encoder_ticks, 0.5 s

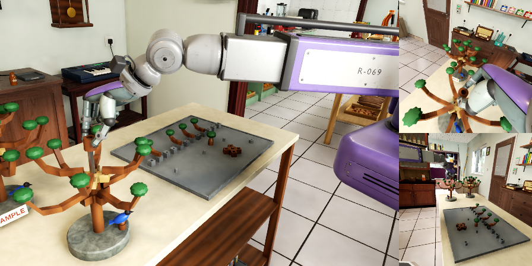R joints -58 92 88 -9 -49 51, 425 612 260, -13 40 -91, 95 32 1, 2, tips 16 30 122, 16 63 122, 7 32 70, -8 28 64, -17 31 56. Torso joints 706. Base. Camera -132 765 531, 72 -55 -42, -59 -81 5
1388,3094,88,1940,1493,2626,2,16,30,122,16,63,122,7,32,70,-8,28,64,-17,31,56,706,0,0,2048

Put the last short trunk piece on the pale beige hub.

1388,3088,88,1939,1499,2628,0,18,48,116,18,45,118,7,32,70,-8,29,63,-16,31,57,706,0,0,2048
